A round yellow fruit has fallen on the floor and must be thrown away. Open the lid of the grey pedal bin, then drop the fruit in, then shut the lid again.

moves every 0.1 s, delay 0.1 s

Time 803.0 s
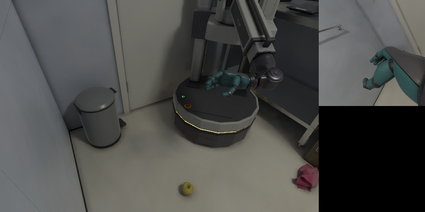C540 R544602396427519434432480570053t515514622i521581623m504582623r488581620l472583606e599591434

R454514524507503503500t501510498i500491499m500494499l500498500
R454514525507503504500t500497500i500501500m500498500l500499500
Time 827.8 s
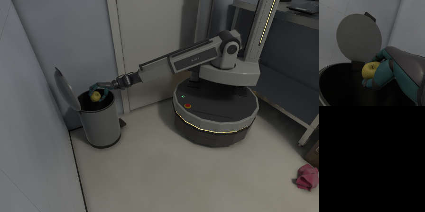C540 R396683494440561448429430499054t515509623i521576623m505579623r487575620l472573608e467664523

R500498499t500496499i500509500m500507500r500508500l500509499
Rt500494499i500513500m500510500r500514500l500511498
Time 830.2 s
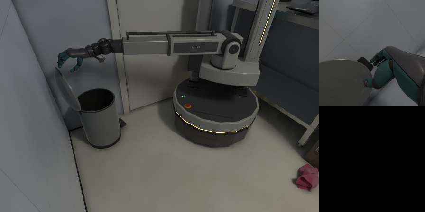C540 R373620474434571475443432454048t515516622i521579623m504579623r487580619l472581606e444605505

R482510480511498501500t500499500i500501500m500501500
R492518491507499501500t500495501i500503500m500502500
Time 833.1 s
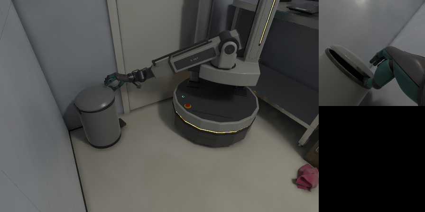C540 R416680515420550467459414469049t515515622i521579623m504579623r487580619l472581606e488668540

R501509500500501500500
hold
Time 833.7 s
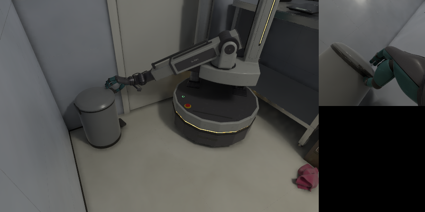C540 R417683515420550467459414470048t515516622i521579623m504579623r487580619l472581606e489670541

R520490519t500490500i500511500m500510500r500510500l500508498
R522481520501501500500t500488500i500511499m500511500r500511500l500508497
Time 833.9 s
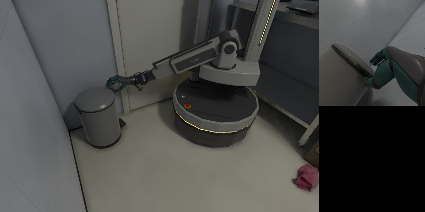C540 R420683519420550467459414470057t515512622i521584623m504584623r487584620l472585606e494669544

R518470517501502500500t500488500i500510498m500512500r500510500l500508497
R512463511t500488500i500510498m500512500r500512500l500508497
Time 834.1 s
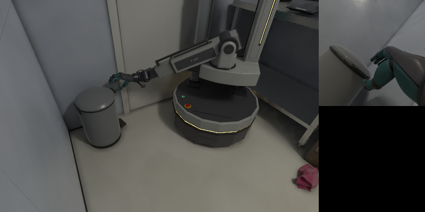C540 R425678523419550469458414470071t515505622i521591622m504590623r487591620l472590604e498663546

R507466506t500489500i500510497m500512500l500508496
R504475503501501501500t500491500i500508498m500509500r500507501l500507496
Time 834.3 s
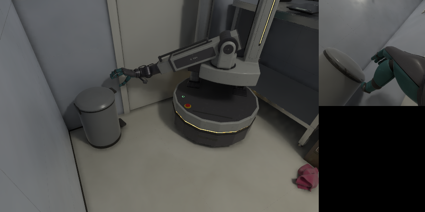C540 R427670526419551469458414470085t515498622i521597621m504598623r487598620l472595602e501656547

R502487501l500505497
R500495500i500503499r500502500
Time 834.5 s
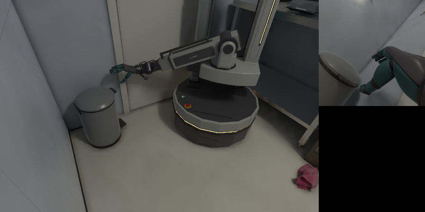C540 R428665526419550470458414469093t515492622i521602620m504604623r487602620l472599600e501653547

Rr500503499
hold
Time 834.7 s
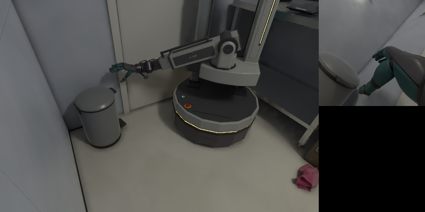C540 R428665526419550470458414469093t515490622i521603619m504605623r487603620l472601599e501653547

hold
hold
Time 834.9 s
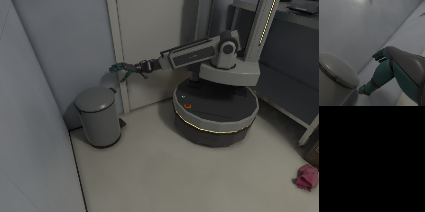C540 R428665526419550470458414470093t515490622i521604619m504605623r487605620l472601599e501653547

hold
hold
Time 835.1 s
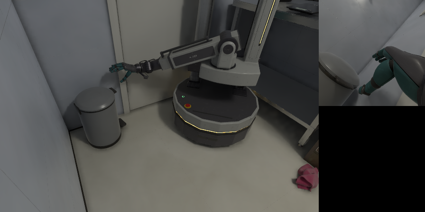C540 R428665526419550470458414470093t515490622i521604619m504605623r487605619l472601599e501653547

hold
hold
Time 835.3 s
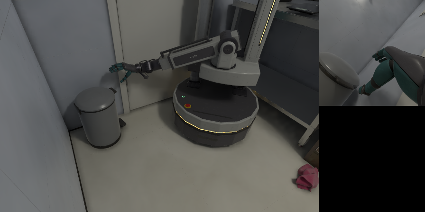C540 R428665526419550470458414470093t515490622i521604619m504605623r487605619l472601599e501654547

hold
hold
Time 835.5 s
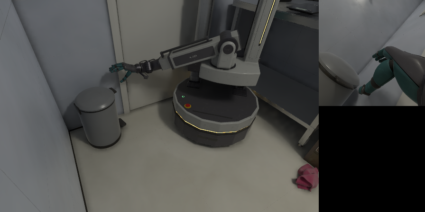C540 R428665526419550470458414470093t515490622i521604619m504605623r487605619l472601599e501654547

done
